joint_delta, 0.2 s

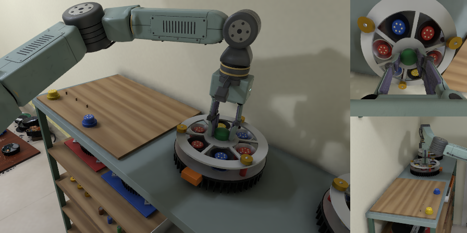R joints -21 108 85 92 71 94 96, 698 -241 100, 0 0 -100, -21 98 0, 38. Torso joints 620. Base. Camera 208 -468 433, 68 53 -50, 64 -76 7

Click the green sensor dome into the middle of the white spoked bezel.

R501489513503508491500490 T499 B500500500
